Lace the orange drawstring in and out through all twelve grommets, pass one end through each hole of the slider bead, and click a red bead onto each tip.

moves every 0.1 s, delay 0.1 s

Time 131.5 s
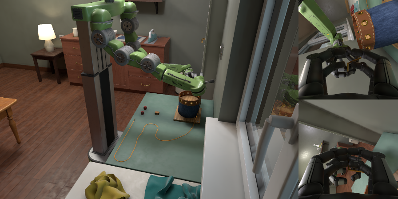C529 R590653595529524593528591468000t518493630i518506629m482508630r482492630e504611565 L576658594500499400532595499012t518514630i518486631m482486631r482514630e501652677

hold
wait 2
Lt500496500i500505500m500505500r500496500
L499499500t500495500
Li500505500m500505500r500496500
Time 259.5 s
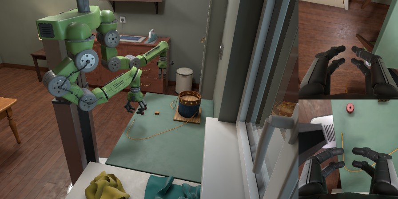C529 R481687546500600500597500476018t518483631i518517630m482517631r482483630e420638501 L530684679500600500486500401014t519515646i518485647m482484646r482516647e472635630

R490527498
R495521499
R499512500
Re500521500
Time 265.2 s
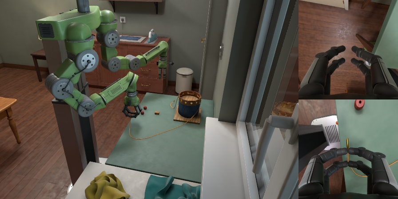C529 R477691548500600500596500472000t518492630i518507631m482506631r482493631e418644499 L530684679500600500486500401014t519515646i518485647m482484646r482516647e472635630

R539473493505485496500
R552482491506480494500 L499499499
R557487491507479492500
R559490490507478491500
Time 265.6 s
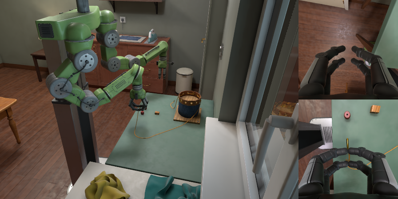C529 R490679546504600507599496489000t518492630i518507631m482506631r482493631e425641505 L530683679500600500486500401014t519515646i518485647m482484646r482516647e472635630

R559490490507478490500 L499499498
R558489490506478489500
R558489490506478488500
R558490491506479488500 L499498499
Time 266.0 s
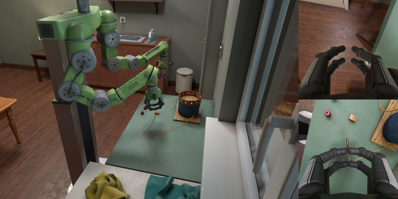C529 R512675543511598518598486516000t518492630i518507631m482506631r482493631e440644509 L530684679500600500486500401014t519515646i518485647m482484646r482516647e472635630

R558490491505479487500
R558490491504479486500
R558490491504480485500 L498499499
R559490490504480485500
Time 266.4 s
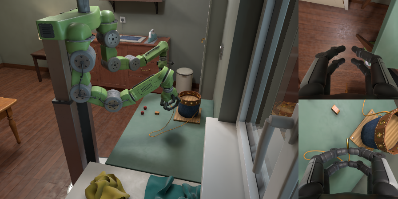C529 R539671539520593531583467545000t518492630i518507631m482506631r482493631e457644510 L530683679500600500486500401014t519515646i518485647m482484646r482516647e472635630

R558490490504481484500
R553490491504483484500
R545492493503485486500
R534493495502489489500 L499498499
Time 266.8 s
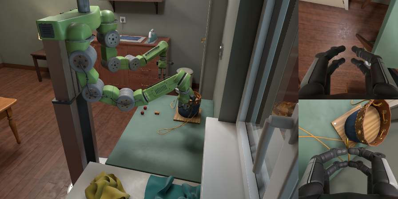C529 R563667536527586543560450562000t518492630i518507631m482506631r482493631e474640507 L530683679500600500486500401014t519515646i518485647m482484646r482516647e472635630

R523495497501493491500
R511497498501496494500
R503499499 L498499499
hold
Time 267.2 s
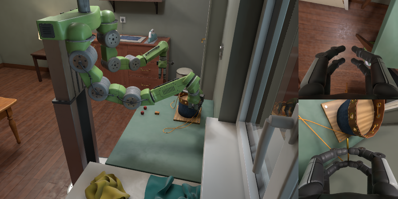C529 R574665535531582548546443568000t518492630i518507631m482506631r482493631e481637505 L530683679500600500486500401014t519515646i518485647m482484646r482516647e472635630

hold
hold
hold
R499500500
L499499500
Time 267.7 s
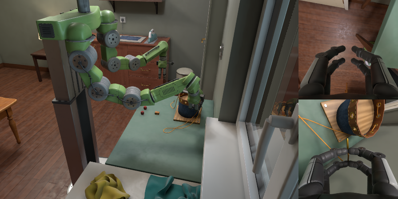C529 R575665535532582548545442568000t518492630i518507631m482506631r482493631e481637505 L530683679500600500486500401014t519515646i518485647m482484646r482516647e472635630

R499499500
hold
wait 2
B503501503
B512502509
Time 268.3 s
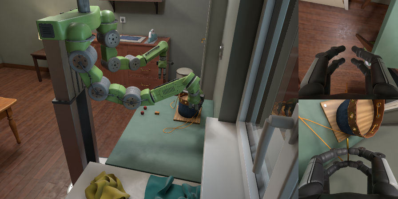C529 R575665535532582548545442568000t518492630i518507631m482506631r482493631e481637505 L530683679500600500486500401014t519515646i518485647m482484646r482516647e472635630

B521504515
B525504517
B518503513
hold
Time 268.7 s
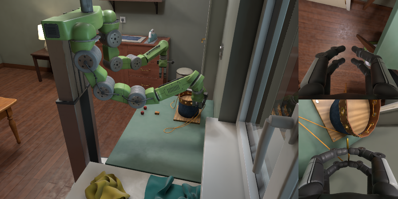C529 R580664540531581549543442569000t518492630i518507631m482506631r482493631e490637508 L531683682500600500489500401014t519515646i518485647m482484646r482516647e476635633

hold
hold
hold
hold
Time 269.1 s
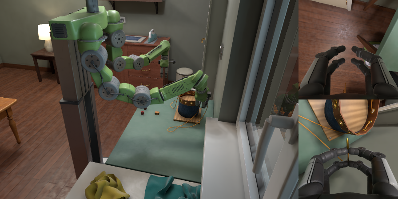C529 R585665543530582549542442570000t518492630i518507631m482506631r482493631e491637508 L534683685500600500491500400014t519515646i518485647m482484646r482516647e477635633

hold
R503502500
hold
hold
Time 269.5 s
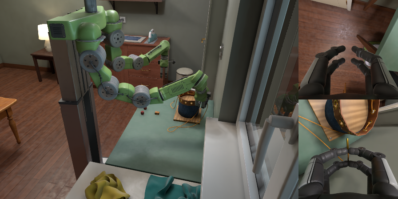C529 R585665543529582550542442570000t518492630i518507631m482506631r482493631e492637508 L534684684499600500491500400014t519515646i518485647m482484646r482516647e477635633

hold
hold
hold
hold
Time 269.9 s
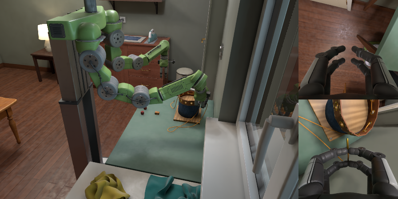C529 R584665543530582550542442570000t518492630i518507631m482506631r482493631e492637508 L533683684500600500491500400014t519515646i518485647m482484646r482516647e477635633

R500500500501500499500 L505497493500505500500t500498500i500502500m500502500r500497500
R499499499503500498500 L509494487500512499500t500496499i500508497m500506498r500493498
R498499499503500498500 L514490478500520499500t500498500i500502500m500502500r500498500
R498499499503500498500 L518488472500525499500t500495498i500507497m500507497r500493497
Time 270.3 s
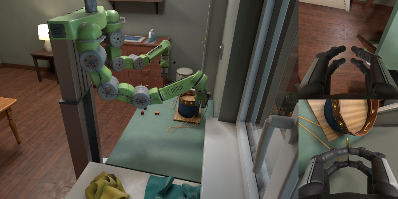C529 R585665543531581551541441569000t518492630i518507631m482506631r482493631e491637508 L535682682500600500483500401010t519514646i518487647m482486646r482513646e478634632

R498499500504499498500 L522487467499530498500t500501501i500497501m500499501r500502501
R499500499504499498500 L523487464499533498500t500501501
R499499500504500498500 L523486463499535498500
R499499500504500497500 L522486462500535498500
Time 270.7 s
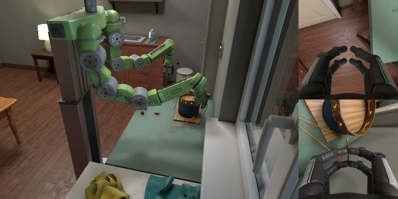C529 R584665543532578554540437567000t518492630i518507631m482506631r482493631e490639507 L543678672502600499451500413006t519512646i518490645m482489645r482510645e481633628

R498499500505500497500 L521487462500534498500
R498499500506500496500 L519488462500534497500
R498499500507499496500 L518488462500535497500
R499499500507499496500 L517488462500535497500
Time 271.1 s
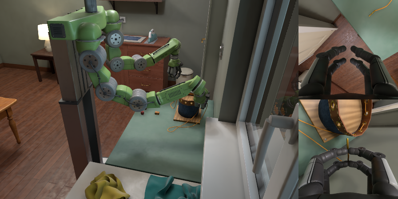C529 R584665544535572560537431562000t518492630i518507631m482506631r482493631e488641506 L553673654504600498412503452010t519513647i518487646m482487646r482513647e484632623

R499500500507499496500 L517488461501534497500
R500500501507500496500 L516489461501534497500e508494488
R502500503506500497500 L514490461501535497500
R505501505505500497500 L513490461501535497500
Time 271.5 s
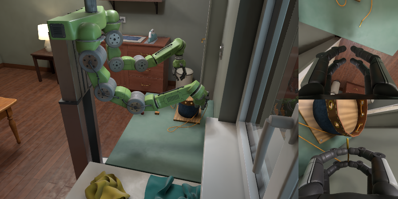C529 R585665544538564567532423555000t518492630i518507631m482506631r482493631e485644505 L561668639507600497400507500010t519513647i518487646m482487646r482513647e487631618

R507503508504500497500 L511492461502534497500
R508503509503500498500 L510492461502534497500
R509502509503500498500 L509492460502534497500e506497486
R509502508503500498500e505499501 L509492460502534496500e505494486
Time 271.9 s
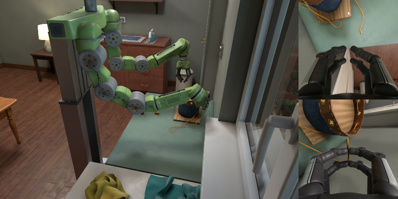C529 R588666547540558570529419551000t518492630i518507631m482506631r482493631e486644505 L566665623509600496413510548010t519513647i518487646m482487646r482513647e489631612

R509503508503500498500e508500502 L507492459502534496500
R508503508503500498500 L505493459502535496500
R506502508502500498500 L504493460503535496500
R505502507502500498500 L504494460503534496500
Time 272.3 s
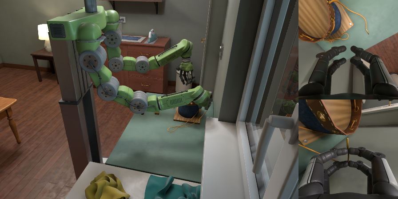C529 R591667550541555573527416548000t518492630i518507631m482506631r482493631e489643506 L569663608511599494441511580010t519513647i518487646m482487646r482513647e491630606

R504504506 L502495459503534496500
R504503505502500499500 L501495459503534496500e503499485
R505502505502500499500 L500496459503534496500
R504503505502500499500 L499496459503533495500
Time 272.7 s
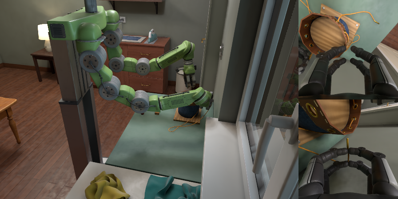C529 R594668554542552574526415545000t518492630i518507631m482506631r482493631e491643506 L571660590514599493493508599010t519513647i518487646m482487646r482513647e493630600

R503504504501500499500 L498497461504532495500
R501504503 L497499464504529496500
R499504502 L498504472503522497500
R497504502 L498510482501515498500
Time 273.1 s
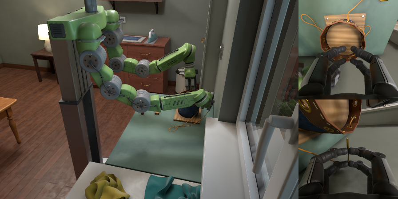C529 R596670556542550575525413544000t518492630i518507631m482506631r482493631e492642507 L571659573516598492537502593010t519513647i518487646m482487646r482513647e493631594

R497505502 L499517491
R497504502 L500522497500502499500
R497504501 L501522499
R498503501 L500518500
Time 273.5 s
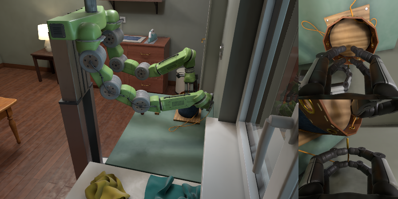C529 R596672556542550575525414544000t518492630i518507631m482506631r482493631e491643507 L572666568516598491550500587010t519513647i518487646m482487646r482513647e493636592

L500511500
R498500500
L499500500
hold
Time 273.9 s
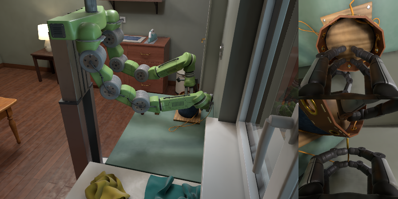C529 R595673556543550575525414544000t518492630i518507631m482506631r482493631e491643507 L572672568517598491550500587010t519513647i518487646m482487646r482513647e492639592

hold
hold
hold
R497500503 L503501499
R494501506 L506502498
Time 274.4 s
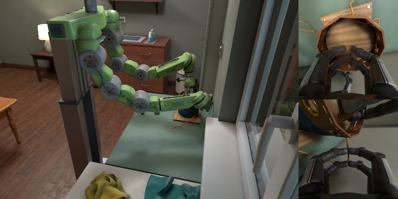C529 R595673556543550575525414544000t518492630i518507631m482506631r482493631e491643507 L572672568517598491549500587010t519513647i518487646m482487646r482513647e492639592

R491501507 L507502497
R490500506 L506501497
R489499506 L506500497
R490499505501500499500 L505500497
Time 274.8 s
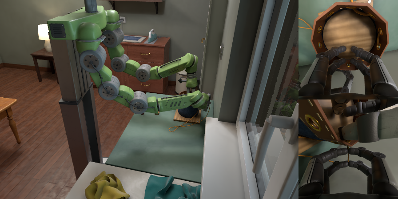C529 R592674559543550575525414544000t518492630i518507631m482506631r482493631e488645508 L575673567517598491549500587010t519513647i518487646m482487646r482513647e494638591

R493499503
R496500501
L501499498500500500500
Lm500498501
Lt500498500i500501500m500500501r500499500
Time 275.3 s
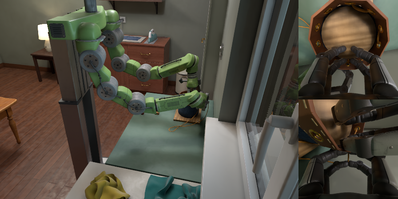C529 R590674560543549576524413543000t518492630i518507631m482506631r482493631e486647509 L576673567517598491550500587010t519513647i518487646m482488646r482513647e495637591

Lt500494500i500505500m500504500r500495500
Lm500505500
L500499498t500494500i500505500m500505500r500495500
Lt500496500i500505500m500499500r500501500
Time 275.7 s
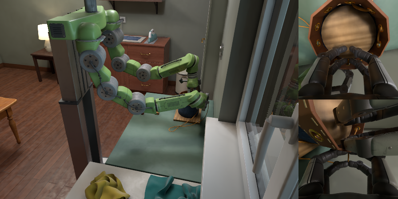C529 R590674560543549576524413543000t518492630i518507631m482506631r482493631e486647509 L577673567517598491550500587004t519509647i518489647m482491646r482510647e496637591

Lt500498499i500502499m500503499r500496499
Lt500496497i500507496m500508496r500491496
Lt500497498i500504497m500505498r500493497
hold
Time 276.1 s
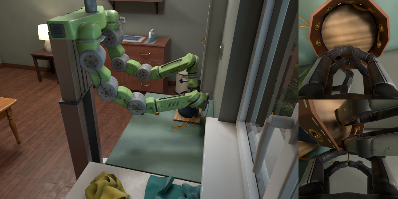C529 R590674560543549576524413543000t518492630i518507631m482506631r482493631e486647509 L577673567517598491550500587000t519506646i518493646m482492646r482509647e496637591

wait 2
Rt500506496m500488492 Lt500498499i500504499
Rt500502498i500495496m500495495r500506495
Rt500496500i500504499m500504499r500497499
Rt500493501i500508500m500509500r500492500
Rt500492501i500509500m500510500r500491500
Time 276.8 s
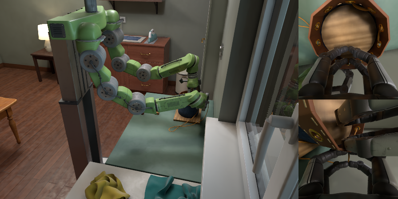C529 R590674560543549576524413543001t518491630i518508630m482507630r482492630e486647509 L577673567517598491550500587000t519506646i518493646m482492646r482509647e496637591

Rt500493501i500509501m500507500r500494500
Rm500502500r500498500
Rt500497500i500505501
Ri500503501
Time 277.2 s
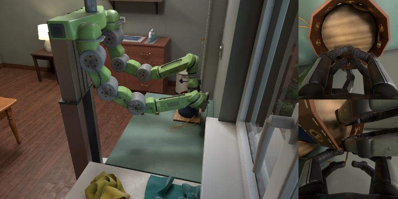C529 R590674560543549576524413543015t518484630i518515630m482515630r482485630e486647509 L577673567517598491550500587000t519506646i518493646m482492646r482509647e496637591

Rt500498501
R500498500t500499501i500502501
R503494498i500501501
R506489495t500501500i500499500m500498499r500502499
R510482493t500504498i500495498m500495498r500505498
R508476489499501501500t500506497i500492496m500493496r500507496
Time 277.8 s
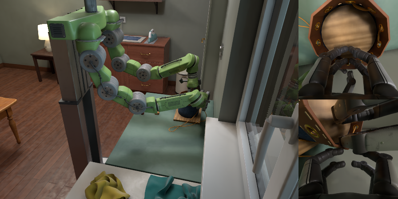C529 R591672560543549576524413543019t518483631i518518631m482515631r482485630e487646508 L577673567517598491550500587000t519506646i518493646m482492646r482509647e496637591

R501471482497502504500t500501500i500499500m500502501r500498501
R490468474495504506500r500496502
R481464467493505508500
R476461461491506510500
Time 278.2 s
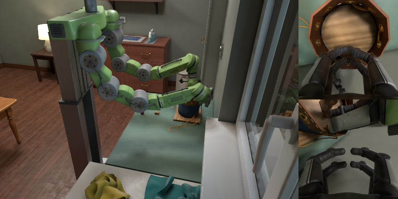C529 R592661553543554573529416545012t518486630i518514629m482513630r482487630e489642506 L577673567517598491550500587000t519506646i518493646m482492646r482509647e496637591

R474460459491507510500
R474461460492507509500
R475465464494507508500
R479470469495506507500
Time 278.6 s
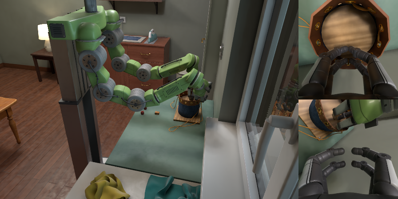C529 R582646536542567561544426551014t518485630i518515630m482515631r482485630e486638503 L577673567517598491550500587000t519506646i518493646m482493646r482509647e496637591

R485478476496504506500
R490485484497502504500
hold
hold
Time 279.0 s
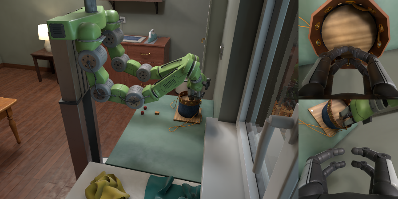C529 R576636526541573555552432551014t518485630i518515630m482515631r482485630e486632500 L577673567517598491550500587000t519506646i518493646m482493646r482509647e496637591

R499499500
hold
Rt500499501i500500501r500499501
Rt500492507i500507507m500508507r500492507
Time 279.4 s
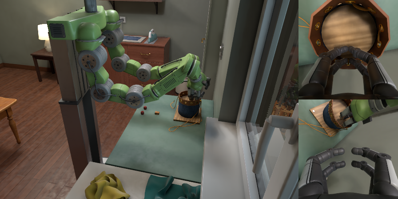C529 R576636525541574554553433552014t518485630i518515630m482515631r482485630e486632500 L577673567517598491550500587000t519506646i518493646m482493646r482509647e496637591

Rt500475515i500527516m500527516r500473516
Rt500456516i500543516m500544516r500457516
Rt500453508i500549508m500549508r500451508
Rt500467501
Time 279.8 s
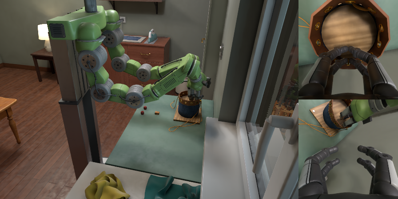C529 R576636525540574554553433552063t518460646i518539646m482539646r482461646e486632500 L577673567517598491550500587000t519506646i518493646m482493646r482509647e496637591

Ri500517498m500518498r500482498
Rt500494499i500507499
Rt500497499
Ri500501500
